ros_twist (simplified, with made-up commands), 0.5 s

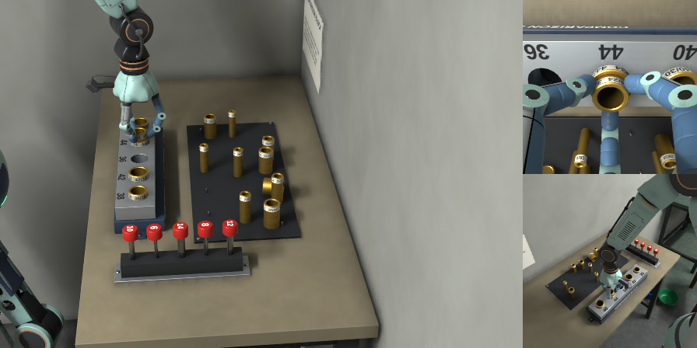R 307 229 80, 0 0 -100, 14 99 0, 30, tips 0 -23 147, 21 12 147, -20 12 147. Base. Camera 1002 -1280 1028, -22 81 -54, 96 27 1

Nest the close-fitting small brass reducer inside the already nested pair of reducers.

twist: {linear: {x: 0.077, y: -0.013, z: 0.088}, angular: {x: 0.00, y: 0.00, z: 0.00}}
gripper: {position: 0.043}
thumb: {thumb_x: 0.000, thumb_y: -0.017, thumb_z: -0.001}
index: {index_x: 0.014, index_y: 0.009, index_z: -0.001}
middle: {middle_x: -0.015, middle_y: 0.009, middle_z: -0.001}
cmd_vel: {linear: {x: 0.000, y: 0.000}, angular: {z: 0.000}}
